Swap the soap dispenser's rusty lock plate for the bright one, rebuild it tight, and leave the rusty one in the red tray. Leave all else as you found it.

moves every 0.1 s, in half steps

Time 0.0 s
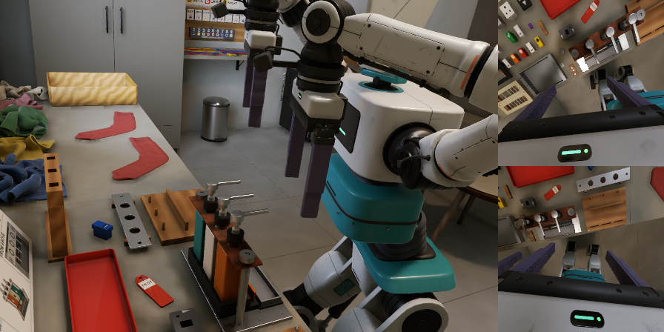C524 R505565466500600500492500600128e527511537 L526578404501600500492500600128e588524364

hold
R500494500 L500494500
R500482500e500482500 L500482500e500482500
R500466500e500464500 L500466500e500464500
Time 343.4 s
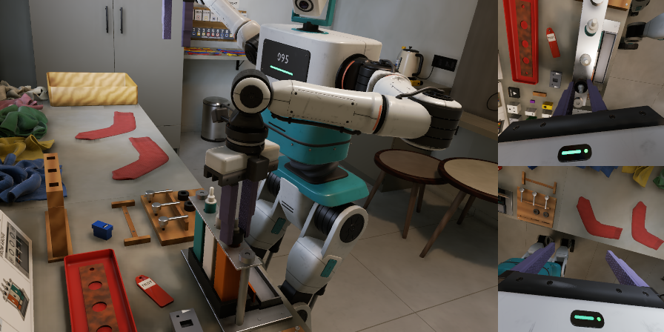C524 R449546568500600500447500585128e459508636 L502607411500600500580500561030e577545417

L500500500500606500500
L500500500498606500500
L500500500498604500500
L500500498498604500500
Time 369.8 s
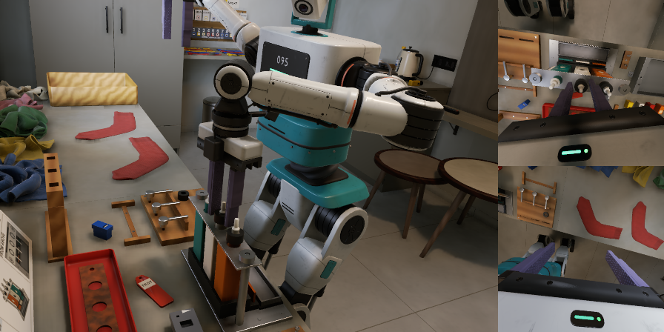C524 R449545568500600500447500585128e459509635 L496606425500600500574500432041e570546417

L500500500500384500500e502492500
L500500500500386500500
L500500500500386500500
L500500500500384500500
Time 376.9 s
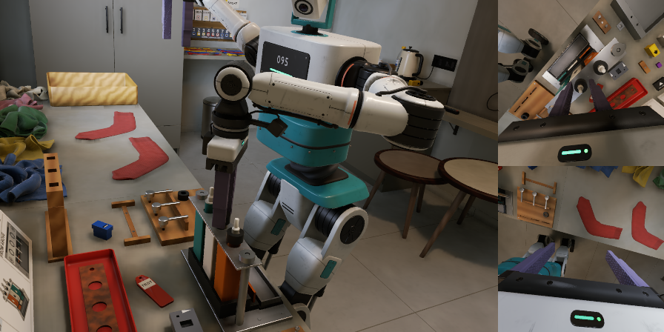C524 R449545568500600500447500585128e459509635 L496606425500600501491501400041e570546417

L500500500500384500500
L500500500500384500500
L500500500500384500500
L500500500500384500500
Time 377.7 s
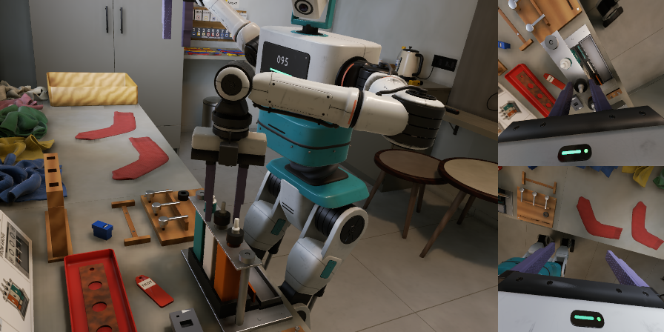C524 R449545568500600500447500585128e459509635 L496606425500600500599500511041e570545417

L500500500502386500500
L500498500500386500500
L500500500500384500500e502492500
L500500500500406500500
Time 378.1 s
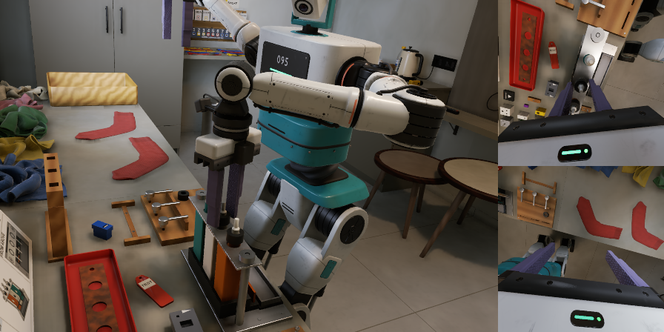C524 R449545568500600500447500585128e459509635 L496606425500600500556500583041e570545417

L500500500500454500500
L500500500500488500500
hold
hold
L500500500500500500460
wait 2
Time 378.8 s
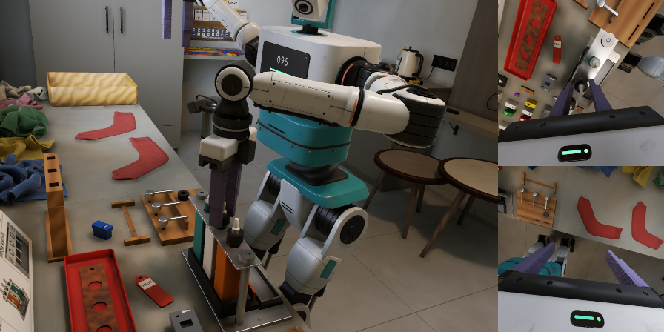C524 R449545568500600500447500585128e459509635 L496606425500600500546500589041e570545417

hold
hold
hold
L500500500500520500500
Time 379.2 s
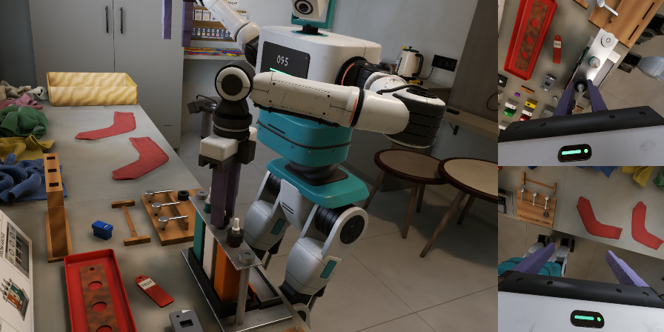C524 R449545568500600500447500585128e459509635 L496606425500600500546500589031e570545417

L500500500500562500500
L500500500500594500500
L500500500500604500500
L500500500500604500500
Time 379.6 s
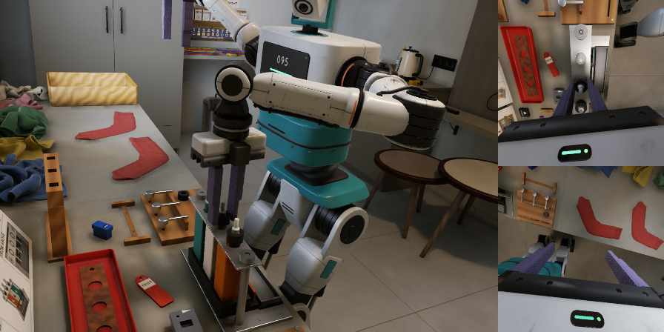C524 R449545568500600500447500585128e459509635 L496606425500600500584500555031e570545417

L500500500500604500500
L500500500498604500500e500498500
L500500500498604500500
L500500500498604500500
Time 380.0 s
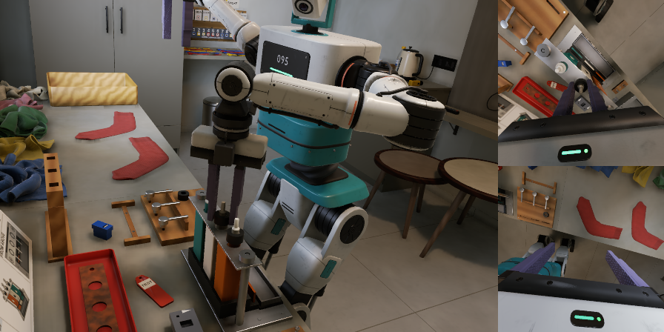C524 R449545568500600500447500585128e459509636 L496606425500600501595500469031e570546417

L500500500498604500500
L500500500498604500500
L500500500498604500500e502498500
L500500498498604500500
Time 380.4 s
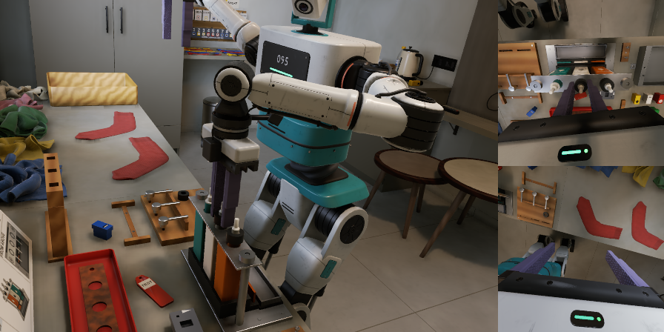C524 R449546568500600500447500585128e459509635 L496606425500600500544500410031e570546417

L500500498498604500500
L500500498498604500500
L500500498498604502500
L500500498498604502500e502494500
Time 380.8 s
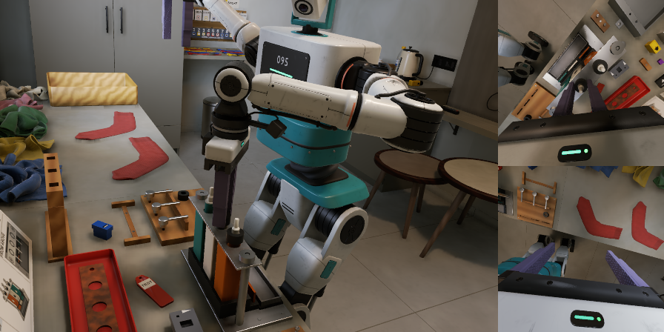C524 R449545568500600500447500585128e459509635 L496607425500600501466501406031e570547417

L500500500498604500500
L500500500498604500500
L500500500498606502500
L500500500500474500500
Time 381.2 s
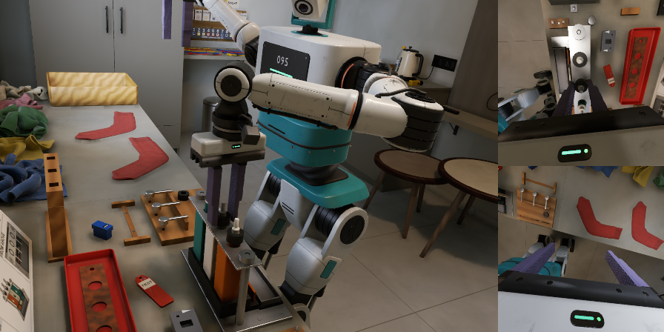C524 R449545568500600500447500585128e459509635 L496607425500600500410500457032e570546417

hold
hold
hold
hold
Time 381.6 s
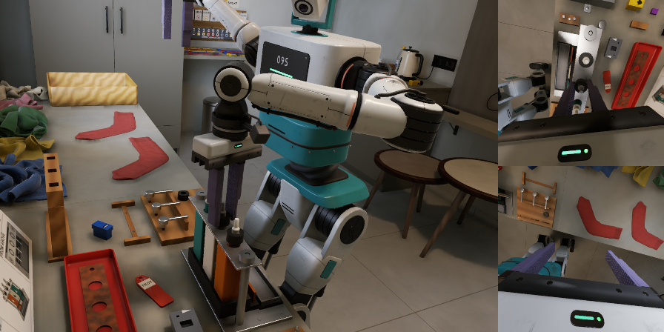C524 R449545568500600500447500585128e459509635 L496607425500600500427500431031e570547417

L500500500502508500500
L500500500502516500500
L500500500500520500500
L500500502500520500500
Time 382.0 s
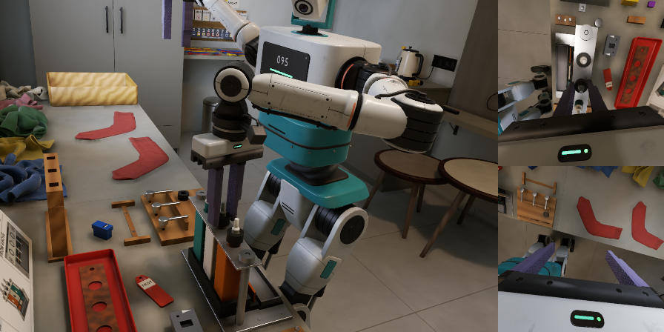C524 R449545568500600500447500585128e459509635 L496607425500600500421500439031e570547417

L500500502500512500500
hold
L500500500502502500500
hold
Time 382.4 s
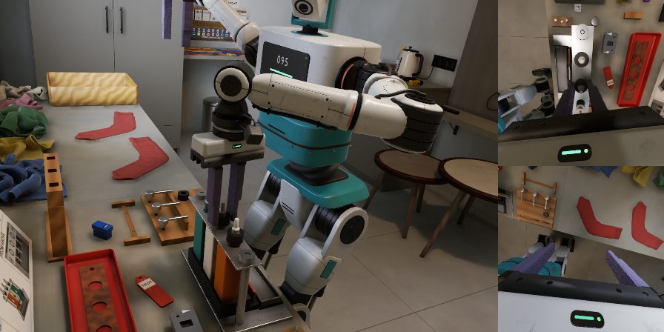C524 R449545568500600500447500585128e459509635 L496607425500600500418500443031e570547417

hold
L500500502500544500500
L500500502500588500500e502494500
L500500500500604500500
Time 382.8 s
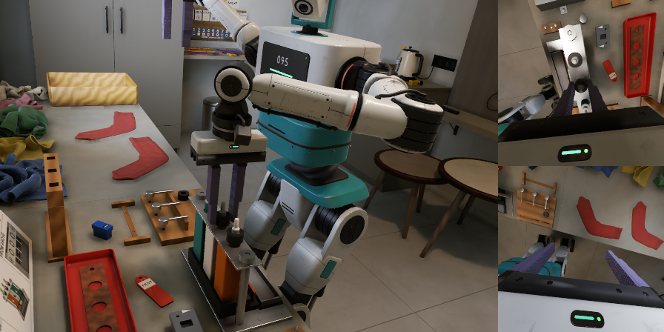C524 R449545568500600500447500585128e459509635 L496607425500600500407500463031e570546417

L500500500500600500500
L500500500500576500500
L500500500500552500500
L500500500500486500500
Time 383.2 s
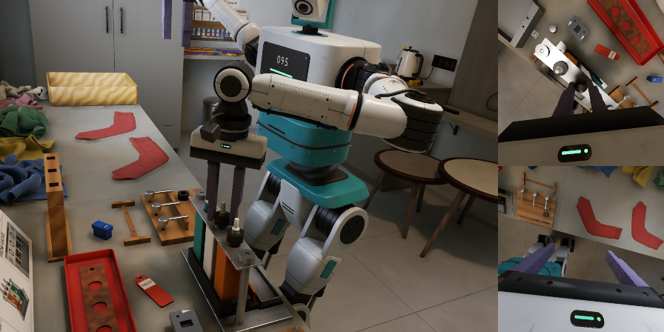C524 R449545568500600500447500585128e459509635 L496607425501600501404500527032e570547417

hold
hold
hold
hold
L500500500500508502500
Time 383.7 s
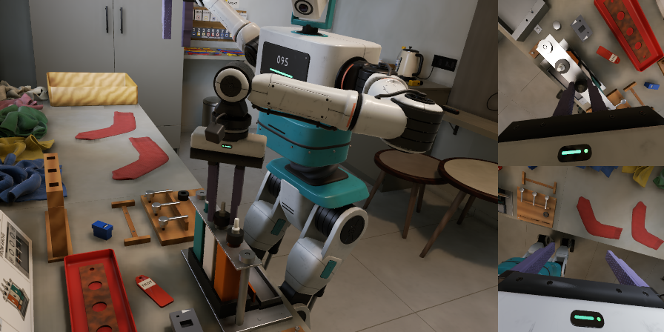C524 R449545568500600500447500585128e459509635 L496607426500600501401500514031e570547417

L500500500498516502500
L500500500498520500500
L498500500500520500500
L498500500500516500500
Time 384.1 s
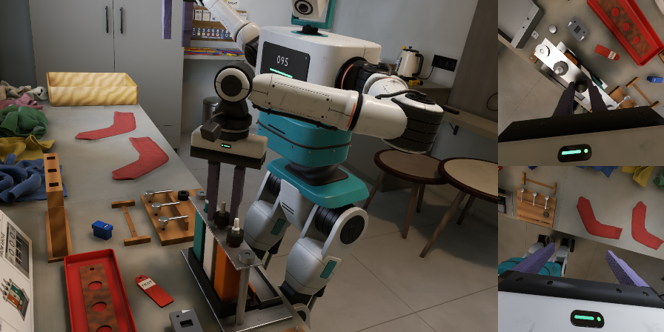C524 R449545568500600500447500585128e459509635 L496607425500600500403500525031e570547417

hold
hold
L500500500500504502513
hold
